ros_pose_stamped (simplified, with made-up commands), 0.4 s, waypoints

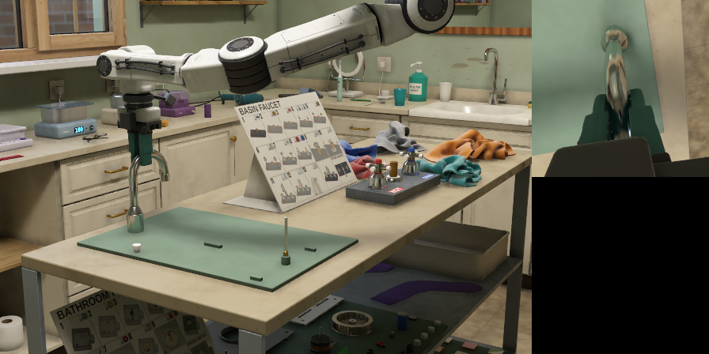R 949 22 175, -1 0 -100, 94 -34 -1, 20. Base. Camera 190 1589 529, 27 -94 -23, -96 -28 0
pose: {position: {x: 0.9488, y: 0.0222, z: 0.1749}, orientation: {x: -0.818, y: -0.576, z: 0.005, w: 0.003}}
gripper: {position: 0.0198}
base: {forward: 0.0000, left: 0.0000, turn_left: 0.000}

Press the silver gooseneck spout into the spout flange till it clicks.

pose: {position: {x: 0.9506, y: 0.0206, z: 0.1883}, orientation: {x: -0.820, y: -0.572, z: 0.000, w: 0.000}}
gripper: {position: 0.0073}
